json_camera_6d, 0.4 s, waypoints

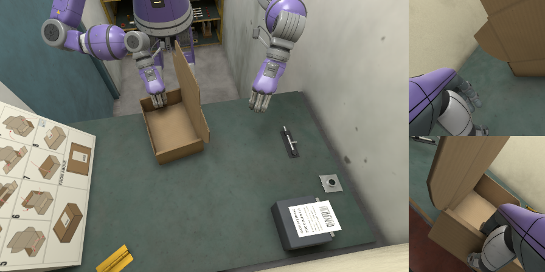R -164 -137 858, 5 57 82, 39 75 -54, 4, tips 16 36 124, 21 55 125, 4 55 125, -12 60 121. L 165 -107 698, 0 57 82, 42 -75 51, 30, tips 15 -25 124, 21 -69 125, 4 -70 126, -12 -70 121. Base. Camera 1557, -3 -53 -85
{"right": {"position": [-0.164, -0.137, 0.858], "rotation": [0.919, -0.347, 0.189, 0.392, 0.747, -0.537], "gripper": 0.004, "thumb": [0.016, 0.036, 0.124], "index": [0.021, 0.055, 0.125], "middle": [0.004, 0.055, 0.125], "ring": [-0.012, 0.060, 0.121]}, "left": {"position": [0.165, -0.107, 0.698], "rotation": [-0.906, -0.347, 0.241, 0.423, -0.748, 0.512], "gripper": 0.030, "thumb": [0.015, -0.025, 0.124], "index": [0.021, -0.069, 0.125], "middle": [0.004, -0.070, 0.126], "ring": [-0.012, -0.070, 0.121]}, "base": [0.000, 0.000, 0.000]}

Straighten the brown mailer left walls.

{"right": {"position": [-0.197, -0.112, 0.843], "rotation": [0.676, -0.636, 0.372, 0.734, 0.540, -0.411], "gripper": 0.000, "thumb": [0.017, 0.055, 0.116], "index": [0.020, 0.043, 0.120], "middle": [0.004, 0.050, 0.122], "ring": [-0.012, 0.060, 0.121]}, "left": {"position": [0.165, -0.107, 0.698], "rotation": [-0.906, -0.347, 0.241, 0.422, -0.748, 0.511], "gripper": 0.029, "thumb": [0.015, -0.025, 0.124], "index": [0.022, -0.069, 0.126], "middle": [0.004, -0.069, 0.126], "ring": [-0.012, -0.070, 0.122]}, "base": [0.000, 0.000, 0.000]}
